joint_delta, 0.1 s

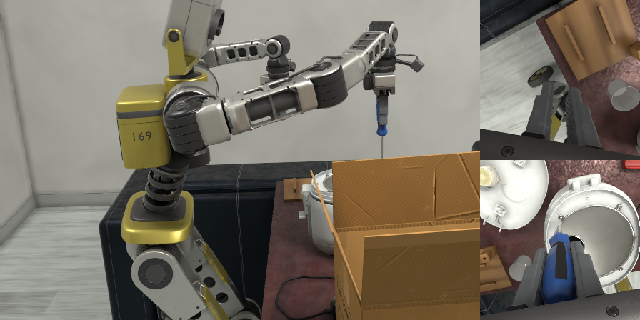R joints 102 -1 -84 54 -84 101 -118, 513 26 320, 0 0 -100, -9 -100 0, 24. L joints 96 96 -87 127 96 -99 74, 290 391 243, -1 0 -100, 69 -73 0, 15. Torso joints 394. Base. Camera 128 -1618 817, 1 94 -33, 100 -4 -7

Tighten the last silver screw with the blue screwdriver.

R494521495533503481758476 L500498500497500500499500
